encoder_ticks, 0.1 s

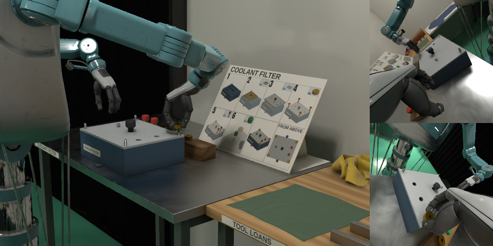R joints 71 21 -81 52 111 -79 -96, 491 -120 127, 0 0 -100, -50 87 0, 21, tips 15 30 124, 24 64 125, 5 67 125. L joints 42 50 -50 92 90 -65 -57, 439 228 123, 0 0 -100, -16 99 0, 50, tips 15 -14 124, 22 -79 125, 4 -79 125. Torso joints 418. Base. Camera -445 -1349 511, 60 76 -24, 79 -62 0
2851,2285,1122,2639,3311,1150,950,21,15,30,124,24,64,125,5,67,125,2526,2614,1474,3090,3073,1311,1400,50,15,-14,124,22,-79,125,4,-79,125,418,0,0,2048

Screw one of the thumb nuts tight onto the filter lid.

2848,2282,1122,2633,3310,1151,946,6,16,47,118,22,56,122,5,58,121,2526,2614,1474,3090,3073,1311,1400,50,15,-15,124,22,-79,125,4,-79,126,418,0,0,2048
